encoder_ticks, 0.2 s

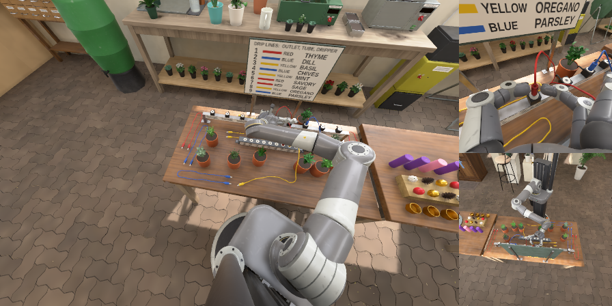R joints 9 92 74 105 60 -115 55, 691 340 148, 90 -8 -43, -7 -100 2, 18, tips 0 -22 158, 30 124 157, 0 19 160, -30 119 162. Torso joints 745. Base. Head 35 61. Camera -6 195 857, 40 28 -87, 57 -82 0
2145,3089,2893,3237,2731,738,2676,18,0,-22,158,30,124,157,0,19,160,-30,119,162,745,0,0,2048,2447,2740

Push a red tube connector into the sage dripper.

2145,3089,2892,3235,2729,741,2674,18,0,-22,158,30,125,157,0,19,160,-30,127,154,745,0,0,2048,2447,2740
